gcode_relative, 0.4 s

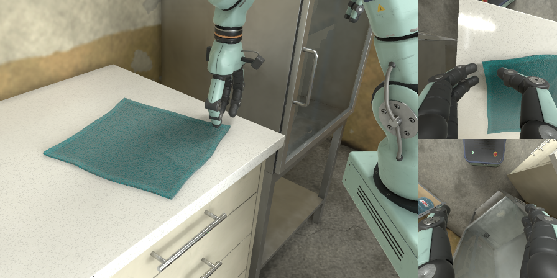R 529 60 1153, 0 0 -100, 0 100 0, 152, tips 0 -92 177, 15 90 178, -15 90 178. L 374 487 952, 0 0 -100, -87 49 0, 40, tips 0 32 176, 15 -30 178, -15 -30 178. Camera -496 635 1417, 85 -12 -52, -10 -99 5

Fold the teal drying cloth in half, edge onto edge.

T2 G91 G1 X-0.9 Y0.0 Z-20.3 A-0.1 B0.1 C-0.5 S39.8
